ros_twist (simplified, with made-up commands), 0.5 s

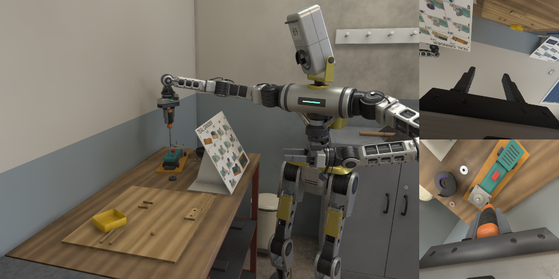R 256 -698 214, 0 1 -100, 100 -8 0, 29. L 409 46 216, 50 -87 0, 87 50 0, 60. Base. Camera 1433 539 584, -74 -61 -27, -63 77 -1

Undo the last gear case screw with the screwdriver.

right_twist: {linear: {x: 0.000, y: 0.000, z: 0.001}, angular: {x: 0.00, y: 0.00, z: -2.19}}
right_gripper: {position: 0.000}
left_twist: {linear: {x: 0.000, y: 0.000, z: 0.000}, angular: {x: 0.00, y: 0.00, z: 0.00}}
left_gripper: {position: 0.060}
cmd_vel: {linear: {x: 0.000, y: 0.000}, angular: {z: 0.000}}
